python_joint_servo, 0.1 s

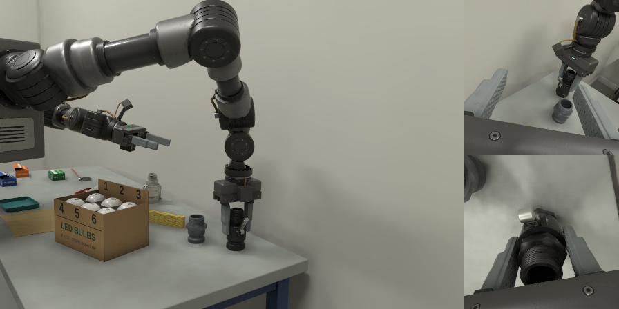R joints -45 116 5 106 -45 7 62, 382 -568 55, 0 0 -100, 86 -52 0, 49. L joints 74 -3 -96 105 -2 -38 -102, 418 -287 236, 29 -93 -21, -95 -30 0, 78. Torso joints 766. Camera -466 -1048 390, 85 50 -15, 51 -86 3
right.servo_j([-0.781, 2.024, 0.093, 1.851, -0.786, 0.120, 1.080])
right.gripper.move(0.049)
left.servo_j([1.292, -0.054, -1.676, 1.837, -0.031, -0.667, -1.775])
left.gripper.move(0.078)
torso.move(0.766)

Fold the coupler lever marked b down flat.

right.servo_j([-0.755, 2.026, 0.086, 1.861, -0.803, 0.126, 1.089])
right.gripper.move(0.039)
left.servo_j([1.292, -0.053, -1.676, 1.839, -0.029, -0.668, -1.777])
